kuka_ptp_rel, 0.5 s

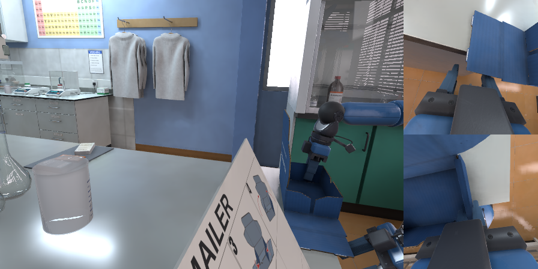R joints -22 -2 93 -4 -82 22, 435 -86 828, 18 0 -98, 1 -100 0, 13. L joints 20 -21 85 45 -33 -48, 396 242 761, 69 -15 -71, -1 -98 20, 55. Torso joints 779. Base. Camera 609 737 1167, 24 -93 -26, -97 -25 3

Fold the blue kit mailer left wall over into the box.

R: GRIP(0.4)
L: PTP_REL {A1 1.27, A2 0.27, A3 2.72, A4 -3.00, A5 -5.18, A6 4.59}
